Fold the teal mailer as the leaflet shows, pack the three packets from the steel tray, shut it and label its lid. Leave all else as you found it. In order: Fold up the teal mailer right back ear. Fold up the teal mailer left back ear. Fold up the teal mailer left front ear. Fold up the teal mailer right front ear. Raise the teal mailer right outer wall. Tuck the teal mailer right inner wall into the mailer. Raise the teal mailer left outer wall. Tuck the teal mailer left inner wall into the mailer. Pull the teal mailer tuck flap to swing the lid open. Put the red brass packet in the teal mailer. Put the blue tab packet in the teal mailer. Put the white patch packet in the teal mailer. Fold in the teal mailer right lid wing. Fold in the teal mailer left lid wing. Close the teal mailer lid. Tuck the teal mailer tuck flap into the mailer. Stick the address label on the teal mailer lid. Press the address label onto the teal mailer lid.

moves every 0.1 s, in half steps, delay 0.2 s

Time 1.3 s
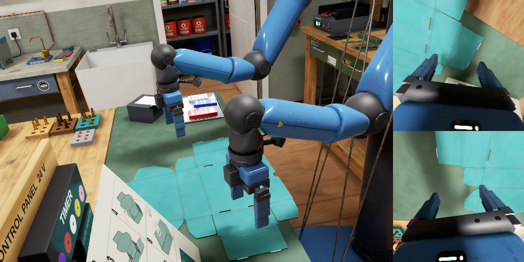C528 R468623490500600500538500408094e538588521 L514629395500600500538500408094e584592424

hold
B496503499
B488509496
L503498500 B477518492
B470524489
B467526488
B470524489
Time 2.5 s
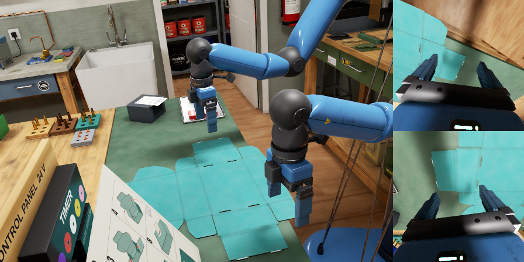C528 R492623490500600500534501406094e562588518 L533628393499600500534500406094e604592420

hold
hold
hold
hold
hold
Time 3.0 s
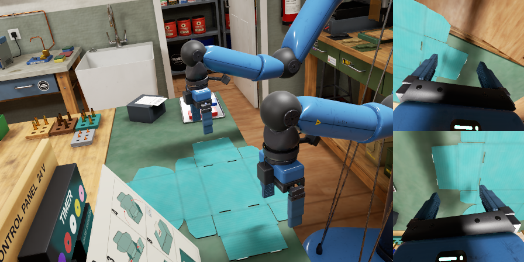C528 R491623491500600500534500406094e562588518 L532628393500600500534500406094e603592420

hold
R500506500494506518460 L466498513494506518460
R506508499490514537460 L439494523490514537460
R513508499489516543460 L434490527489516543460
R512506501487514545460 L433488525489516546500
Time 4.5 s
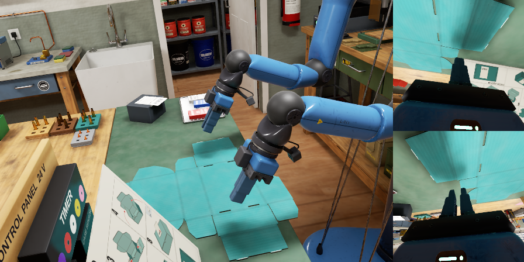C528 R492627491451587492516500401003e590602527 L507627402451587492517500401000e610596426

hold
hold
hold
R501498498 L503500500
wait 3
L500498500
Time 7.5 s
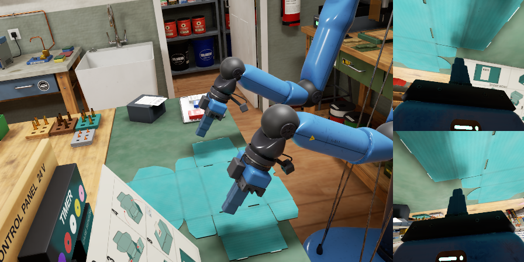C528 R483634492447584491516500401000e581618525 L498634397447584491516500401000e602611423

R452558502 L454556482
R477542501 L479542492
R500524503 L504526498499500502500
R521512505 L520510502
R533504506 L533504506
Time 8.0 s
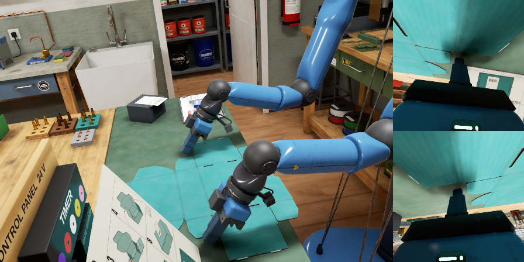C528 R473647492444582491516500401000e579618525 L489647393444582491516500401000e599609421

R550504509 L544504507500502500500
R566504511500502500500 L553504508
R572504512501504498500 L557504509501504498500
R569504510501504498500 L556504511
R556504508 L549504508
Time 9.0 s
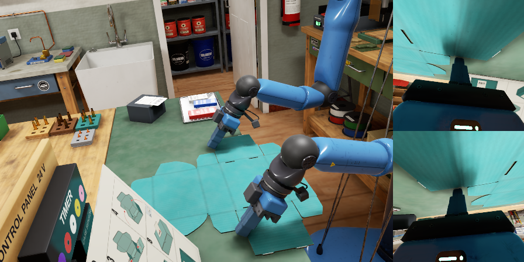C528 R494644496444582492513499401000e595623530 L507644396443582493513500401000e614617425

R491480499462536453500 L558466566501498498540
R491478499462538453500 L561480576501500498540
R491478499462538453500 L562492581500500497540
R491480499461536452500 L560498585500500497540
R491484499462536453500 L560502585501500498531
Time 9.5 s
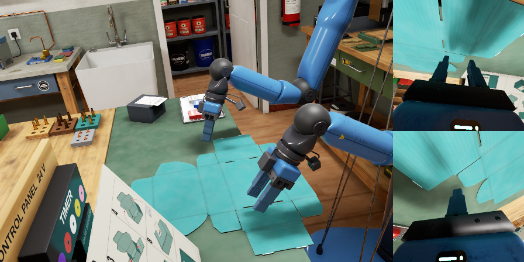C528 R490638495476594475473469409000e575616528 L522635414445583492514500401060e625622432

R490486497462536453500 L560502585502500497500
R486490495462536453500 L560506585
R485498494462538453500 L557512582
R483504493462538453500 L552528579500502497500
R482506494462538453500 L544538569
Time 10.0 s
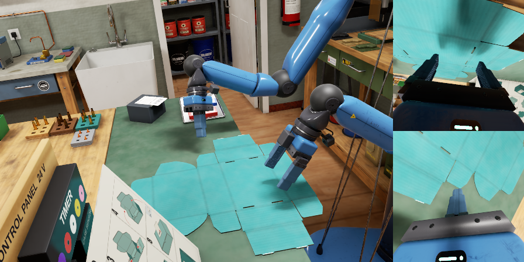C528 R487635494504583445428464440000e561609533 L538637437446584492514500401091e640625437

R480506493462538453500 L528528540501500498500
R480506493461536455500 L509510511
R480506493461536455500
R483506493464536457500
R490504497480522473500 L500500500
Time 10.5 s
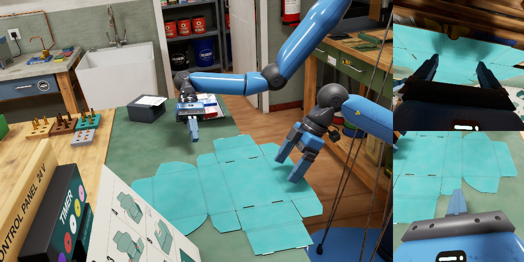C528 R482637492511553416402490481000e555605539 L544642447447585493513500401091e647625436

hold
hold
R501500498
hold
hold
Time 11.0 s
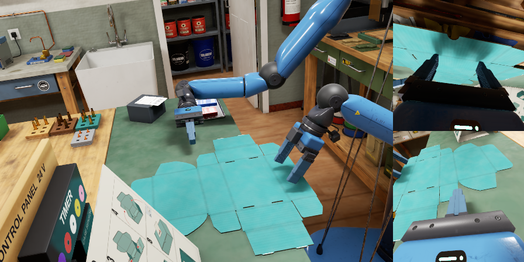C528 R480637492508544410400500491000e555605540 L544642447447585493513500401091e647625436

L502516501
L502532501
L502532501
L500524500
L497522500
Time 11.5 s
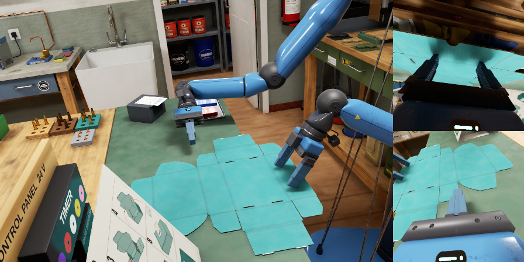C528 R480637491508544410400500491000e555605540 L544647447447585493513500401091e649625436

R500500500497500500500 L496522499501500498500
R499504502488500499500 L496520499
R498508499478498499500 L496516499
R502508470474496499500
R507504436475496497500
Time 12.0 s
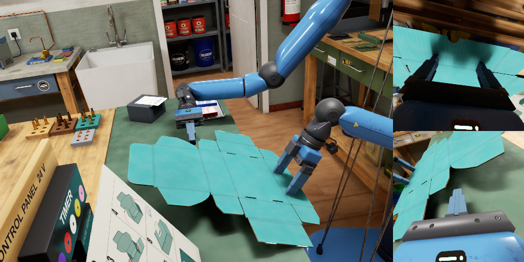C528 R480638491509536407400499490000e554604541 L543653447448585493513500401091e649625436

R510500421480496498500
R509498423484496498500e491496469
R508500437490498497500e494500474
R505500455494500498500
R502498480 L500486500500500503500
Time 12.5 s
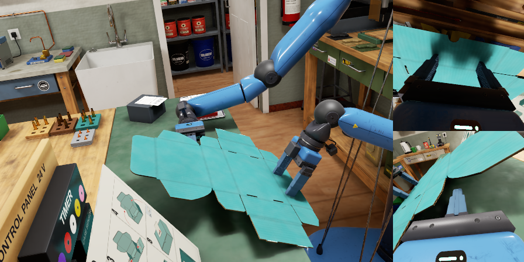C528 R482639473513518403401500487000e550602534 L544653447448585493513500401091e649626436

R501498496 L499470502499500504500
L486454510498500506500
L463444518499500509500
L434454527499500509500
L413472531500500507500
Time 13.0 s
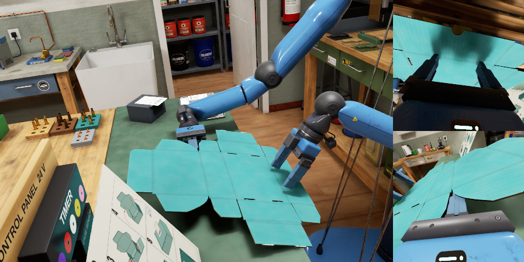C528 R483639470513517402401500487000e550601533 L540644449444582492514500401091e645626437

L413496529501500506500
L429518523
L462530512
L490532503
R503498500 L503534500500502500500
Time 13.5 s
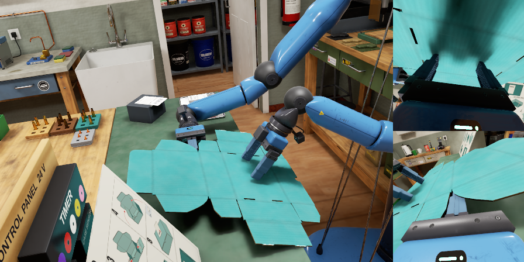C528 R482639470512517402401500487000e550601533 L520644455441580492514500401091e628623441

R503498500500498500500 L504540501
R514494500500488500500 L504540501
R529486501500478500500
R546484504502474501500
R561484504506472502500
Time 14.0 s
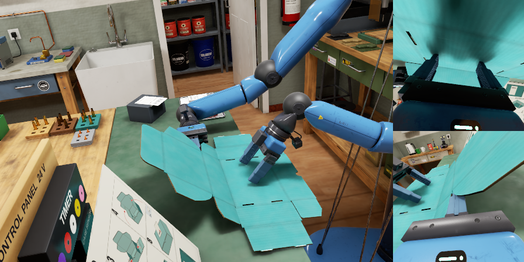C528 R487638470521518404402500479000e549601533 L520646455438578492514500401091e629623441

R564492507509476501500
R557502506509484501500 L506528499
R544504504509494501500
R536504504509500501500
R532504503508504503500
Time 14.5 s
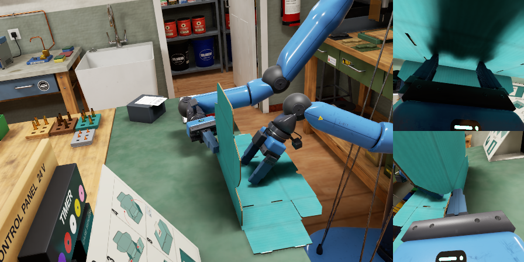C528 R501635472535526410407499463000e559608533 L520646455438578492514500401091e629623441

R528504503506506502500
R520506502506506499500
R514508500501504498500
R508508499500502497500
hold
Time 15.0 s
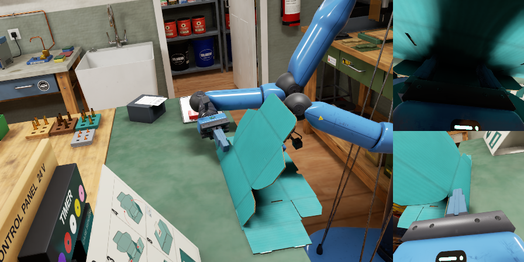C528 R507636473529531410405498469000e569615534 L520646455438578492513500401091e630624441

hold
R477500498497502498500
R450498498493508495500
R425510495491516496500
R415522498492520497500
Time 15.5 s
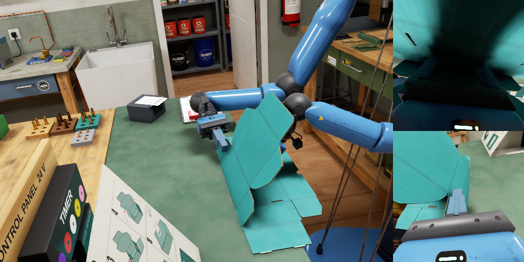C528 R502635473527528408404499472000e565613534 L520646455438578492513500401091e629623441

R424522527501522498500
R440516563512524501500 L506524499
R462502598525526503500 L506504499502502487500
R482488615536522508500 L505484493504504478500
R511486581534498534500 L493478468503502472500
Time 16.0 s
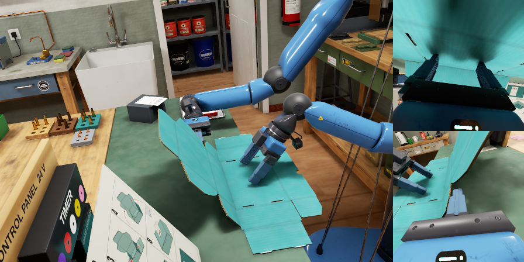C528 R485639485507534406400500492000e560610539 L520646455442581493512500401091e628623441

R538490537530470558500 L482486443503500468500
R550494513527456569500 L476504441504500466500
R549496508528452571500 L477514454505500469500
R548500502528452571500 L486520475501500481500
R548500498526452570500 L496520495
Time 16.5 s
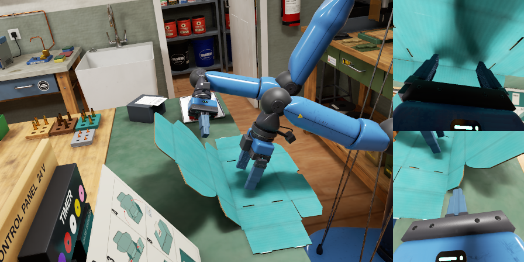C528 R494636498501561421418455465000e571616540 L515645443467594497511500401091e610617439

R551498494526454570500 L503520502500500500500
R553498491528454571500 L503520502
R550502489528454571500 L504522501
R544504490527454569500
R544504490527454569500
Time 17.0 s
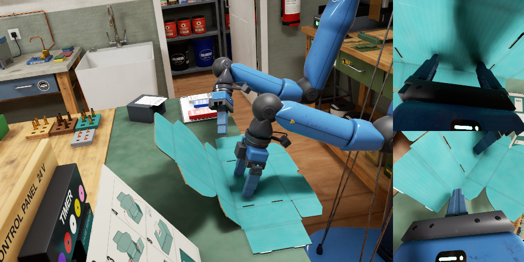C528 R508636496484576437485435426000e590623537 L515647442468595496511500401091e608616439

R545502488526454570500
R547500489526454570500
R547500489528454571500
R549502491527454569500
R557506489526456563500
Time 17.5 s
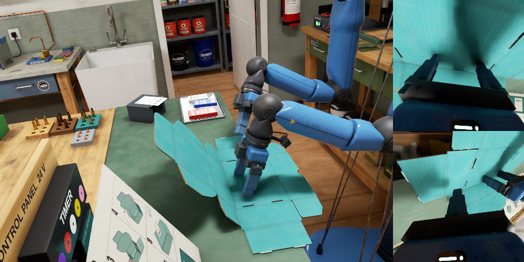C528 R521636494459572444556471422000e618625538 L515647442468595496511500401091e609616439

R582510482519472536500
R607512478512490504500
R615514477510496493500
R613520476509498491500
R590540474505500493500
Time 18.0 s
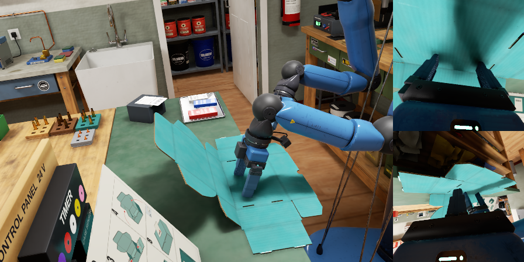C528 R547638489453569446576501435000e645618552 L515647442468595496511500401091e609616439

R557564475
R526582474496496502500
R499586470491496506500
R461566462487504511500
R433536457486512512500
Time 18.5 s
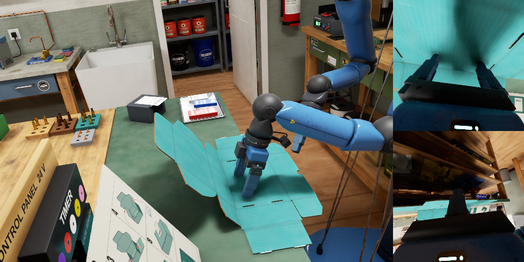C528 R561656482454569444577500436000e646613570 L515647442468595496511500401091e609616439

R452486468490510507500
R487440483
R496422492
R486422495
R472428495
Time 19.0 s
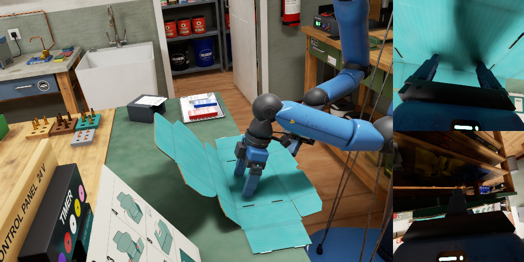C528 R552650475446562443573500432000e640617566 L515647442468595497511500401091e609616439

R462440495
R450454494
R440464491
R434478492
R433492491
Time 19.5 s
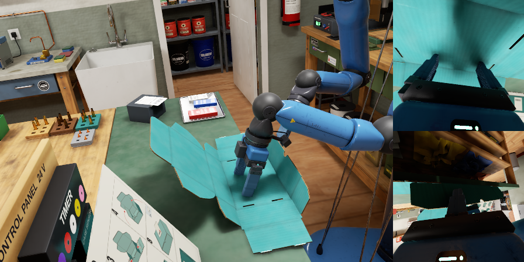C528 R542637474447563443573499432000e634621555 L515647442468595496511500401091e608616439

R441504492
R452512495
R465516497
R474514499
R481510499
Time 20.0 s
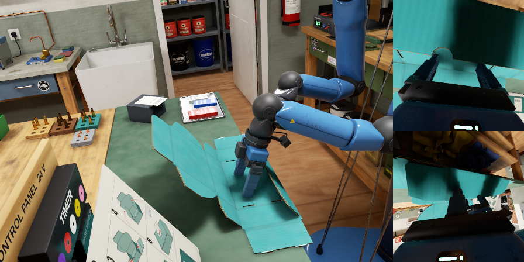C528 R530638472447562442573499432000e626624546 L514647442468595496512500401091e609616439

hold
hold
hold
hold
hold
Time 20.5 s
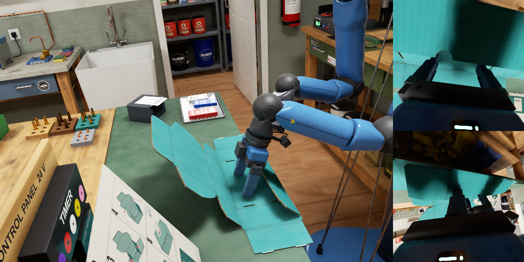C528 R529639472447562442573499432000e625624546 L514647442468595496512500401091e609616439

R496502499
R516490502
R538478505500498500500
R561486507
R569494513500494500500
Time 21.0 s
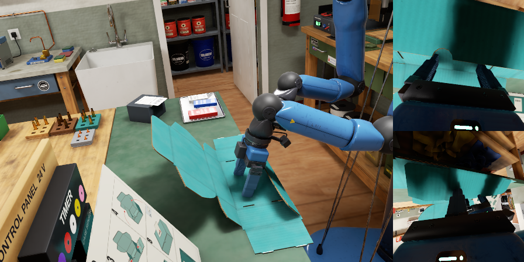C528 R533636473447562442573500432000e628624548 L514647442468595496512500401091e609616439

R546472528500478500500
R514446542500464497540
R490454542493484475540
R474478533489516450540
R466490530487534439540
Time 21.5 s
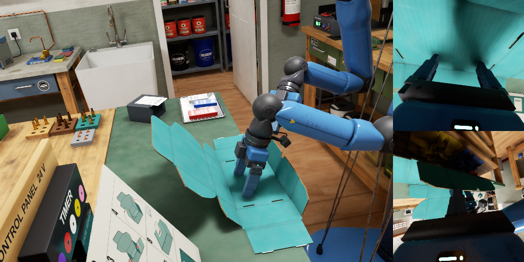C528 R543627481461563433582492444006e634623546 L514647442468595496512500401091e608616439

R463494530487540436539
R465494529487540436500
R464496526488538435500
R460504521488538435500
R457510516488540437500
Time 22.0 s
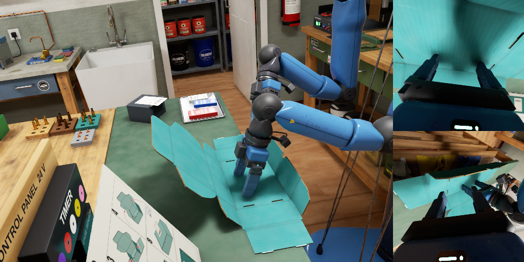C528 R534625489479573435538445426060e611626537 L514647442468595496512500401091e608616439

R457514511487542439500
R456514510484542440500
R456514510484542440500
R457512511484542440500
R456512513484540440500
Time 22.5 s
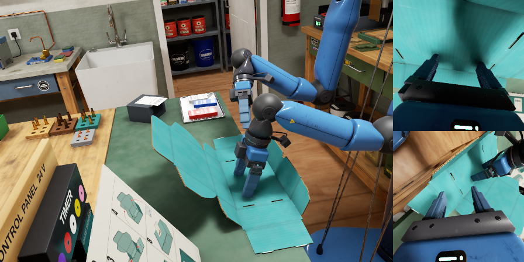C528 R522628493497571430470432433060e594624537 L514647442468595496512500401091e608616439

R456514513485540438500
R457514511487538436500
R457514511488536435500
R457514511488536435500
R455514512487536436500
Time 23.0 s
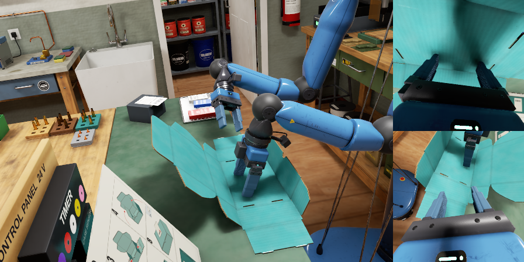C528 R510632497509558419415462463060e581620539 L514647442468595496512500401091e608616439

R445518505482528446500
R435522495476520461500
R435526473474512479500
R445526450474504491500
R472522423477502498500
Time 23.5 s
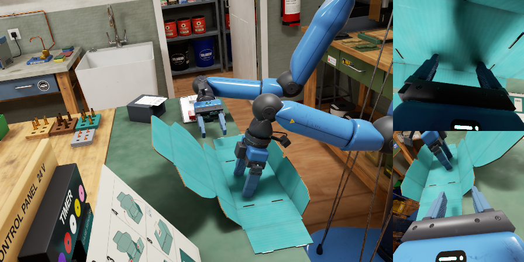C528 R495637496512536407401500487060e568614542 L514647442468595496512500401091e609616439

R501514402483502500460
R519508405490500500500
R523504423496500502460
R528502454499500502460
R540506479501498498463
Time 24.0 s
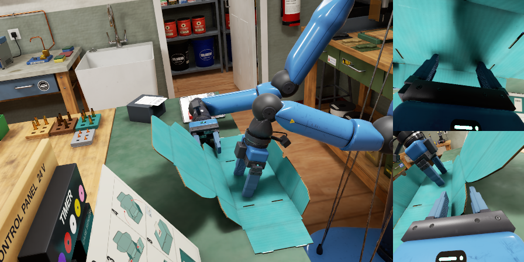C528 R494639474511522403401499488038e566613535 L515647442468595496512500401091e608616439

R542518486
R530530485
R510534483510500500500
R502534484513500499500
hold
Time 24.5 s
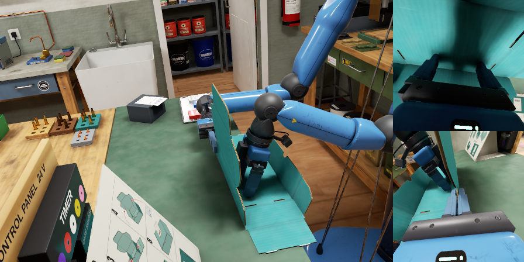C528 R501636474511523403401499488007e573617535 L515647443468595496512500401091e609616439

R503532482507500500500
hold
hold
R501532481507496497510
R501532478507492497506
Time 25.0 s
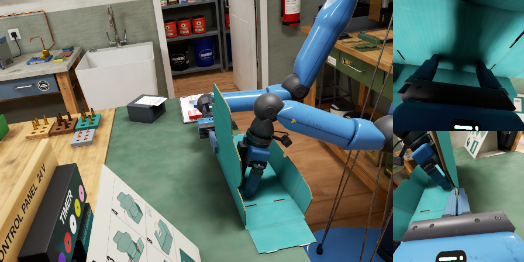C528 R501637474511525404401498489006e573617535 L515647443468595496512500401091e609616439

hold
R502530480506498499495
R497506490
hold
hold
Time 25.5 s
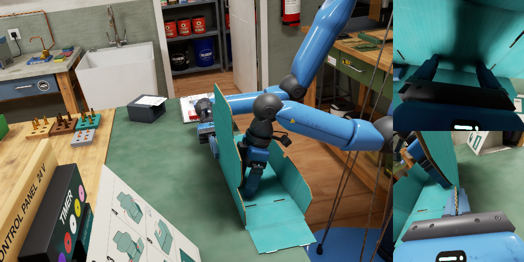C528 R501640472514526405401500485006e572616534 L515647443469595496512500401091e609616439

hold
hold
L509486487518498506460
L521454471535496513460
L521450444540496516460
L517468421541496515500
